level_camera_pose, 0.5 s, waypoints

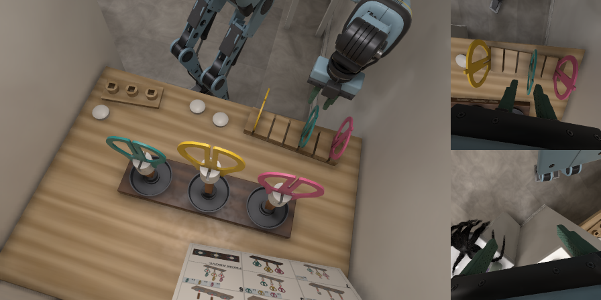R -407 434 1030, 0 100 0, 70 0 -71, 110. L 287 619 400, -1 100 -2, 91 1 -41, 30. Base. Camera 834, 6 92 38, 100 -7 0
R398609507500600500570500429110 L572655350499600498591501459030 B500500500

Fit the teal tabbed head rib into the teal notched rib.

L576661350499600500593501464030
